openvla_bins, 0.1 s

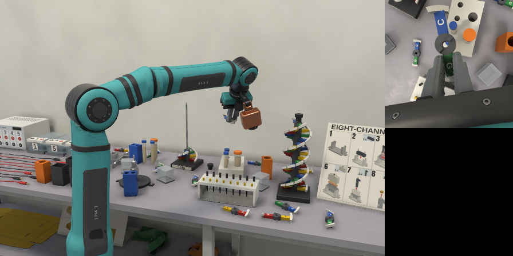R 157 -37 1373, -9 73 68, 97 -10 24, 13. Base. Camera 590, -1 -97 -25

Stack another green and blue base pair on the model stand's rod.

115 115 142 128 123 127 0 128 128 128
